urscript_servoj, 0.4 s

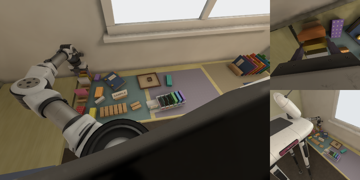R joints -45 94 107 62 -102 -78 0, 865 170 70, -1 0 -100, -27 -96 0, 72. Torso joints 634. Base. Head -20 56. Camera 236 -25 648, 52 -19 -83, -35 -94 0
servoj([-0.7829, 1.6483, 1.8721, 1.0875, -1.7882, -1.3550, 0.0052])
rq_move(88)
set_torso([0.634])
set_base([0.000, 0.000, 0.0000])
set_head([-0.3547, 0.9815])

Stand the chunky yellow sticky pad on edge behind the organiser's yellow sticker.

servoj([-0.7913, 1.6806, 1.8411, 1.0946, -1.8000, -1.3965, 0.0063])
rq_move(94)
